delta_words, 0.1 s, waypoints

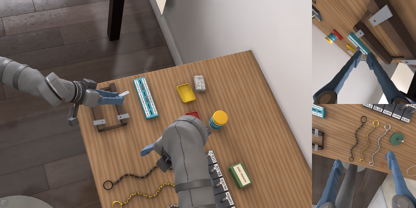R 183 975 269, 0 100 0, 72 0 -69, 124. L 55 1138 549, 76 61 23, -59 50 63, 15. Camera 1211, 15 89 42, 99 -16 0

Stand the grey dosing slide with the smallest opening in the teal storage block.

R right 0 L right 37 up 25 away 13 tipnear 35 ccw 30 tipright 4 close 5
